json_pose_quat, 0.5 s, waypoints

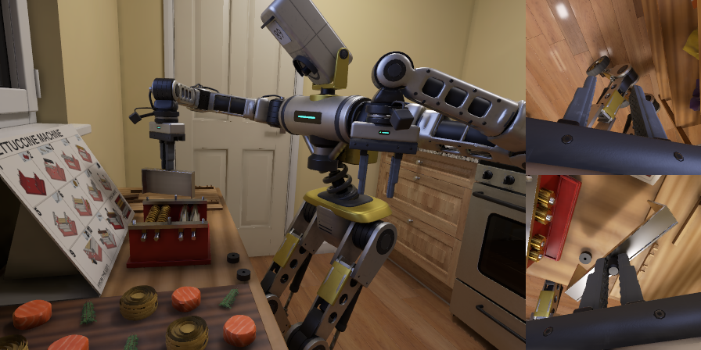R 457 -186 159, 0 2 -100, 26 -96 -2, 13. L 220 340 197, 0 0 -100, 64 -77 0, 40. Base. Camera 709 703 341, -53 -82 -22, -84 54 5
{"right": {"position": [0.457, -0.186, 0.159], "rotation": [0.011, -0.991, -0.134, -0.002], "gripper": 0.013}, "left": {"position": [0.220, 0.340, 0.197], "rotation": [0.001, 0.940, 0.341, 0.000], "gripper": 0.040}, "base": [0.000, 0.000, 0.000]}

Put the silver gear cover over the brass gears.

{"right": {"position": [0.462, -0.092, 0.121], "rotation": [0.066, -0.942, -0.327, -0.045], "gripper": 0.000}, "left": {"position": [0.219, 0.340, 0.197], "rotation": [0.002, 0.941, 0.339, 0.000]}}
